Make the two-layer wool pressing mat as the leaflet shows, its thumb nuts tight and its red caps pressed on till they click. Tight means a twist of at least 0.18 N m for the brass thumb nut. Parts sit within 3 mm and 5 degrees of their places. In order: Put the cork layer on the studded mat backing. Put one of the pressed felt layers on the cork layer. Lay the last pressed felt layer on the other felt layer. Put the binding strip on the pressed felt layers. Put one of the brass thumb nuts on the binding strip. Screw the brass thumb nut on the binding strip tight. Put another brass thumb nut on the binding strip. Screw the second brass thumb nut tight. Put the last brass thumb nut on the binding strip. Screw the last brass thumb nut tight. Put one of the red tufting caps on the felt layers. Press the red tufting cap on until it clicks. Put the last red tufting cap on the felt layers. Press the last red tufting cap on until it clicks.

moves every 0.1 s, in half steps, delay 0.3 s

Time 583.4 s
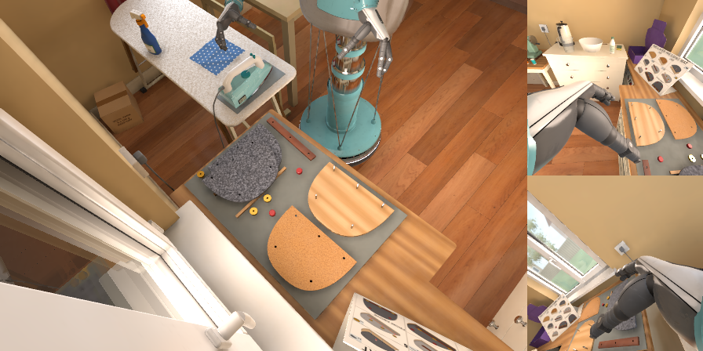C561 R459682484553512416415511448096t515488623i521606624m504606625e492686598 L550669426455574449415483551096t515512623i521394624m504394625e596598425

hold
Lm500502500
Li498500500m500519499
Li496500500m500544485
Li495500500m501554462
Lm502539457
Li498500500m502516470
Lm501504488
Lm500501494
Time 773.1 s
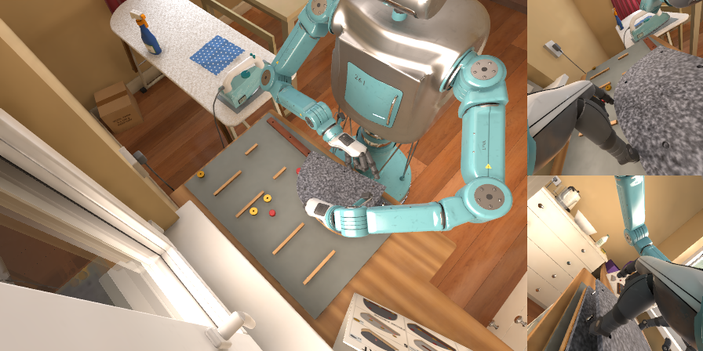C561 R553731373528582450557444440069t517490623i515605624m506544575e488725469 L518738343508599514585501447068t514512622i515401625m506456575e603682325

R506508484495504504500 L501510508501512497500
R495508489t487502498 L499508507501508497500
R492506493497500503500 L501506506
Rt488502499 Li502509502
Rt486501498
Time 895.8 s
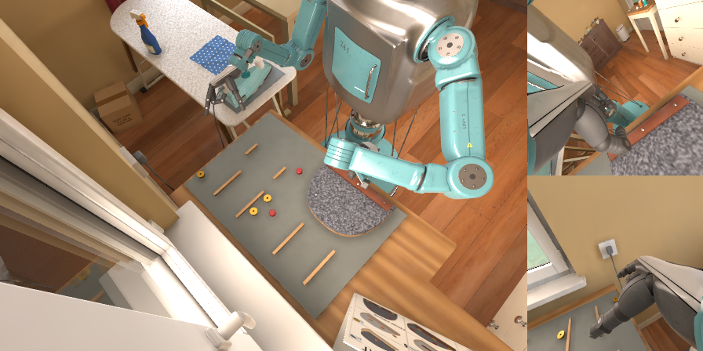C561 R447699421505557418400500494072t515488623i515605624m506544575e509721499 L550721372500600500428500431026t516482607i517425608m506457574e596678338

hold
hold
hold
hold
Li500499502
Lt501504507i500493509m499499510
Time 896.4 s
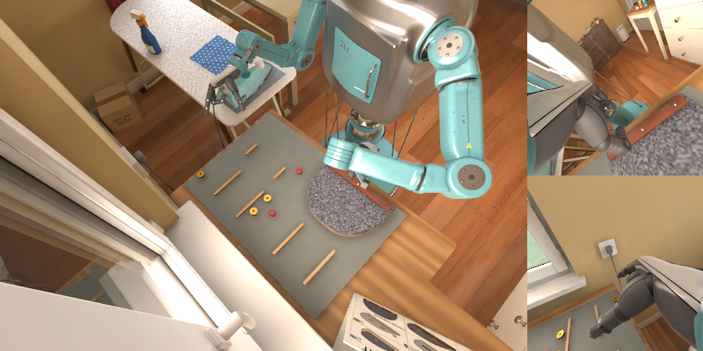C561 R447699420505558418400500494072t515488623i515605624m506544575e509721498 L550721372500600500428500431026t516482607i517425608m506457574e596679338

Lt503513515i502482516m499489531
Lt500523516i503478514m499460547
Lt499524509i506482507m501447538
Lt498516501i503489500m501452516
Lt498508499i504495499m501472502
hold
Li502499500
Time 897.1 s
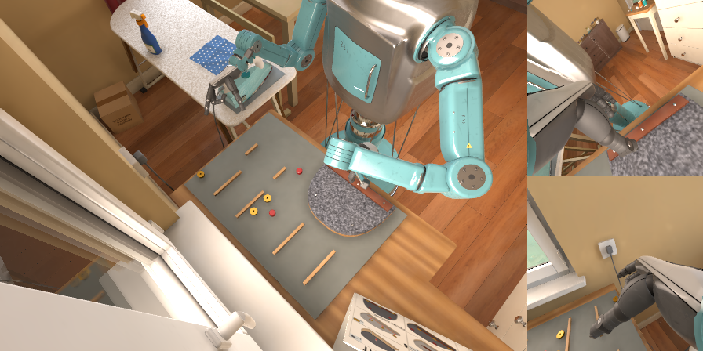C561 R447699420505558418400500494072t515488623i515605624m506544575e509721498 L550721372500600500428500431079t517504624i520400625m505422623e596679338

hold
hold
hold
hold
hold
L491502500496492500500t500490501i500505501m500505500e497492497
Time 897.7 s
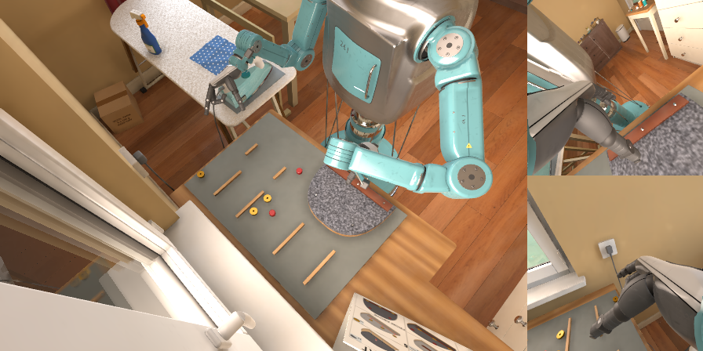C561 R447699420505558418400500494072t515488623i515605624m506544575e509721498 L550721372500600500428500431096t515512623i524394624m506394625e596678338

L482504499490482502500t500485501i500510501m500511500e492482493
L468506497480468505500t500485501i500513501m500512500e487474491
L456510494474456505500t500487500i500512500m500512500e482482495
L447512493471446504500t500487500i500511500m500512500e478494499
L445514494472442506500t500487500i500511500m500512500
L442512493473442508500t500494500i500511500m500512500
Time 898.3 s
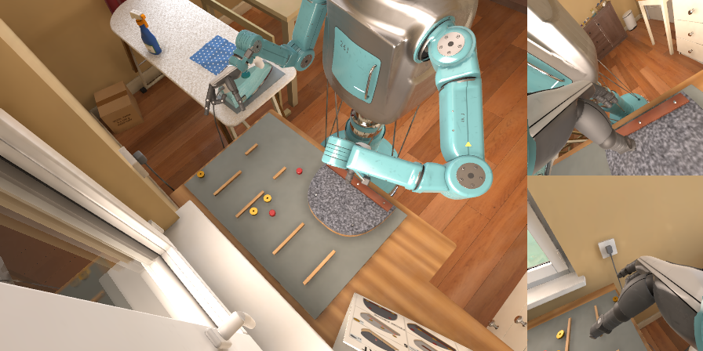C561 R447699420505558418400500494072t515488623i515605624m506544575e509722498 L545723371499599489441491420075t515496624i524407626m506405625e594675337

L441512491475440509500t500497500i500505500m500505500
L441512491477438508500t500498500i500505500m500505500
L441512491480438509500t500501500i500501500m500501500
L441514491483438510500t500496499i500503499m500504499
L440514489483438512500t500501500i500501500m500501500
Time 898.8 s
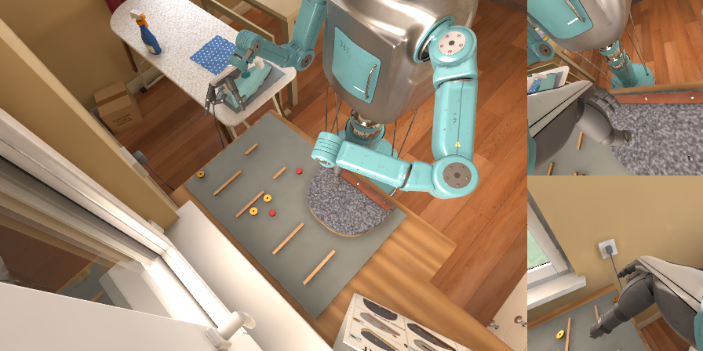C561 R447699420505558418400500494072t515488623i515605624m506544575e509722498 L530726369506594467490467406048t515484624i524421626m506421626e588676338

L440514488486436513500t500496500i500503500m500502500
L440512489489436514500t500500501i500501500
L440512489491436515500t500496500i500502500m500502500
L441510487493436514500t500501500i500499500m501500500
L441508485494436516500i500499500
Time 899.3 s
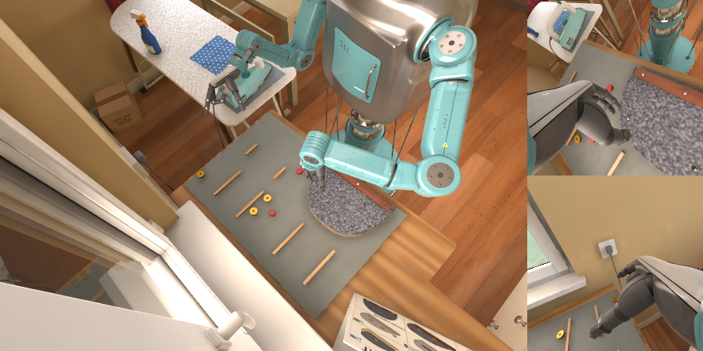C561 R447699420505558418400500494072t515488623i515605624m506544575e509722498 L515729366520590461545456422041t515481624i524425625m506424625e581678340

L439504486495436518500m500499500
L439502486497438519500
L441502485500438520500
L441502485500436520500
L441502485500436520500
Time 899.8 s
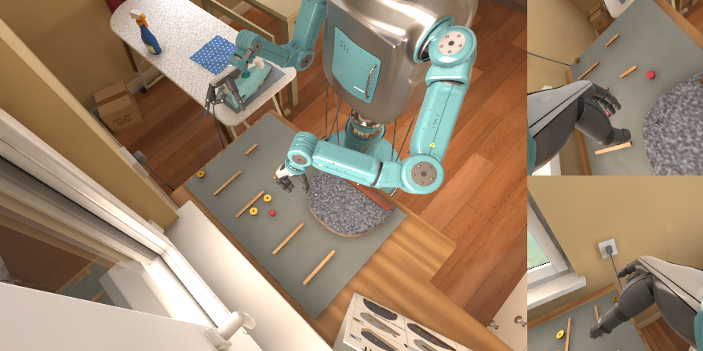C561 R447699420505558418400500494072t515488623i515605624m506544575e509722498 L499731363529591470585462464042t515482624i524425625m507425625e574682344

L438504484501438522500
L438508484502440523500
L438514484503440527500
L438522484503440527500
L439532486503442527500
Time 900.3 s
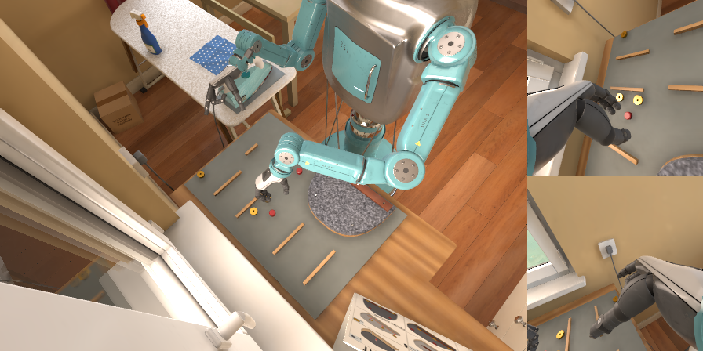C561 R447699420505558418400500494072t515488623i515605624m506544575e509722498 L483732359524596487596478517042t515482624i524425625m506425625e566686350

L444540488503448525500
L458546490503460521500
L471546493502474514500
L486538498501486508500
L497526499
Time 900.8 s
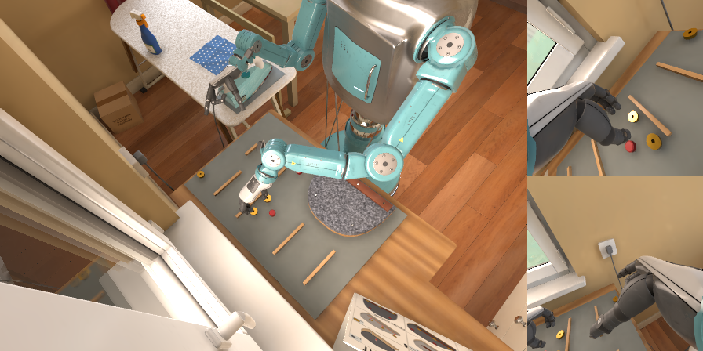C561 R447699420505558418400500494072t515488623i515605624m506544575e509722498 L466740356505600499578497562042t515482624i524425625m506425625e557691360

L502512499498500501500
hold
L500502500
hold
hold
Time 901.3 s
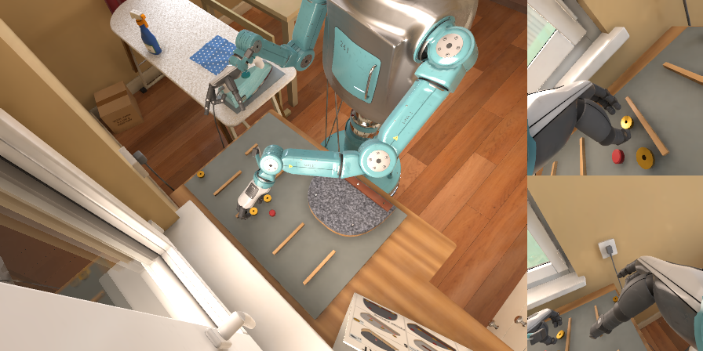C561 R447699420505558418400500494072t515488623i515605624m506544575e509722498 L464746355500600500572500569042t515482624i524425625m506425625e555694365

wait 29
L500502500
L497508499
L496518502
L496524502
L496526502
L498520501
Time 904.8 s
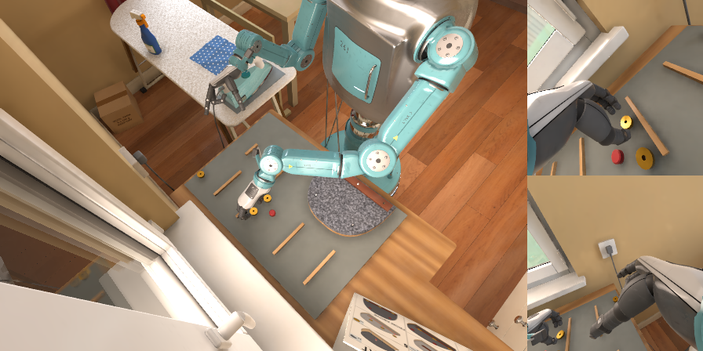C561 R447699420505558418400500494072t515488623i515605624m506544575e509722498 L463747355500600500572500569042t515482624i524425625m506425625e554695366

L498514501
L499508498
hold
hold
Lt500497500i500503500m500503500
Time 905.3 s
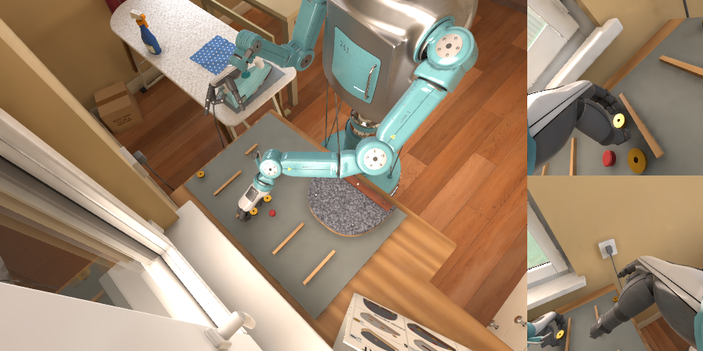C561 R447699420505558418400500494072t515488623i515605624m506544575e509722498 L463753355500600500572500569042t515482624i524425625m506425625e553696368

Lt500491500i500508500m500508500
Lt500488500i500512500m500512500
Lt500492500i500508500m500508500
Lt500495499i500503499m500503499
Lt501490497i499503499m500504498
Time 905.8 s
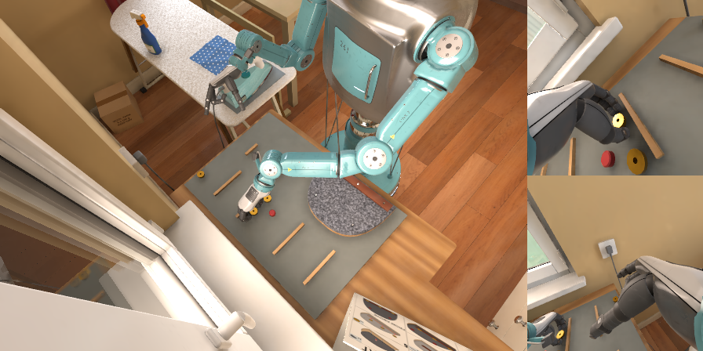C561 R447699420505558418400500494072t515488623i515605624m506544575e509722498 L463753355500600500573500569031t515476624i524430625m506430625e553696368

Lt501483494i499506497m500508496
Lt501484495i499507498
Lt500487496m499509497
Lt500490498i499505499m499507498
hold
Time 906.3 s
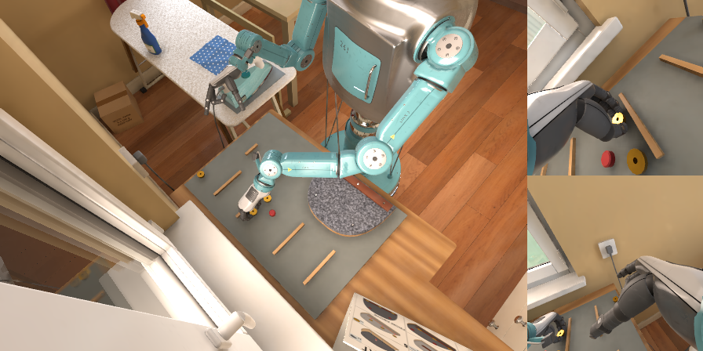C561 R447699420505558418400500494072t515488623i515605624m506544575e509722498 L463753355500600500573500569019t516469623i524436624m507434625e553696368

L500494500
L500488500t500489497
L500482500
L500478500
L500468500
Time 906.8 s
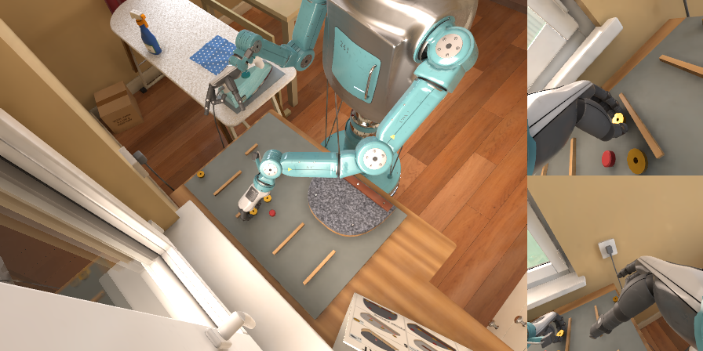C561 R447699420505558418400500494072t515488623i515605624m506544575e509722498 L463753355500600500573500569019t516470624i523437625m506435625e553696368

L500458500e500484485
L500446500e499480483
L500440500e499478483
L500440500
L500448500
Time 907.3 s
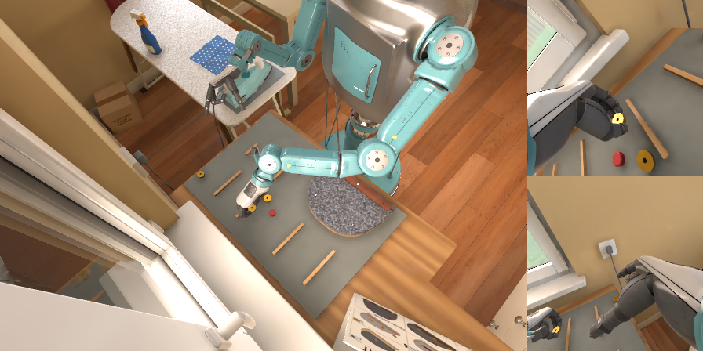C561 R447699420505558418400500494072t515488623i515605624m506544575e509722498 L463744355500600500573500569019t516470624i523437625m506435625e554694365

L500460500
L500476500
L500488500
hold
hold
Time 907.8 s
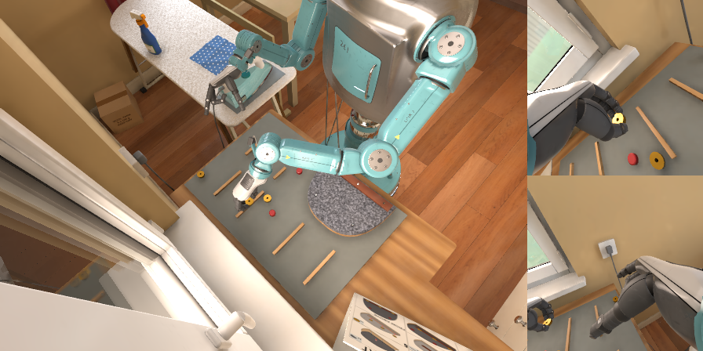C561 R447699420505558418400500494072t515488623i515605624m506544575e509721498 L463731355500600500573500569019t516470624i523437625m506435625e553689362

Lt499489497
hold
hold
hold
B499502502
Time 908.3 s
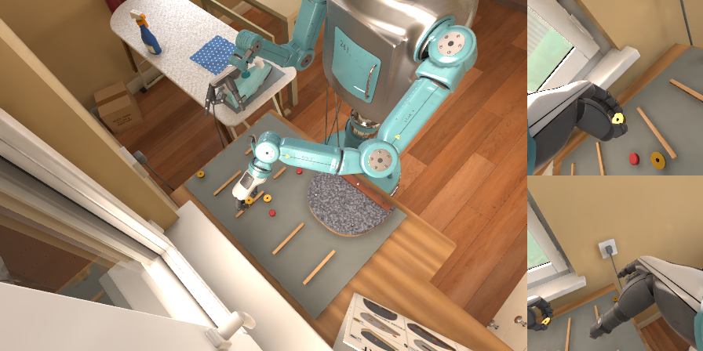C561 R447699420505558418400500494072t515488623i515605624m506544575e509721498 L463730355500600500573500569019t515470624i523437625m506435625e553689362

B496510510
B489523523
B482536536
B479544543
B479543542
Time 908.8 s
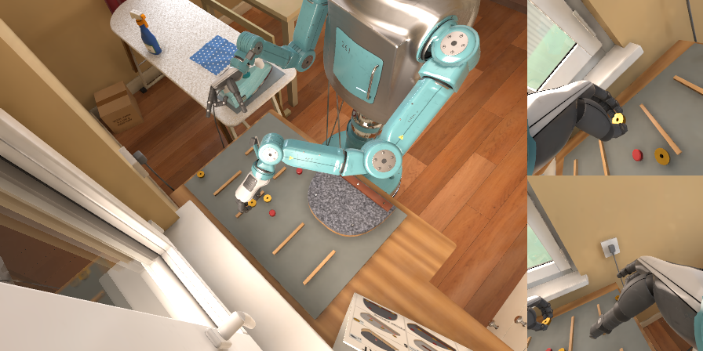C561 R450700416507557418400500492072t515488623i515605624m506544575e510721496 L467730352500600499571500570019t515470624i523437625m506435625e556689361

B483535535
B489522522
B496508508
hold
hold
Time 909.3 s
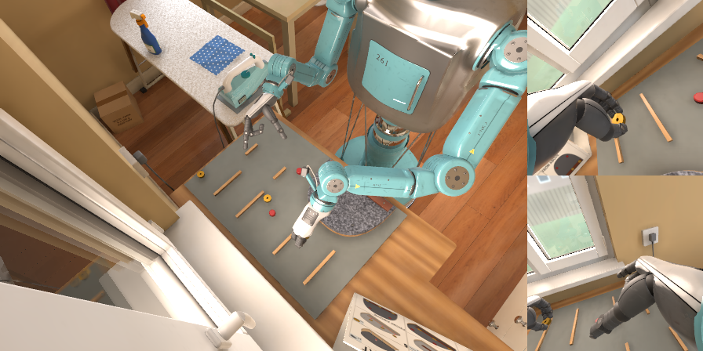C561 R481699386518558420403500477072t515488623i515605624m506544575e528721475 L507730325500600500560500580019t515470624i523437625m506435625e593689347

hold
hold
hold
hold
hold
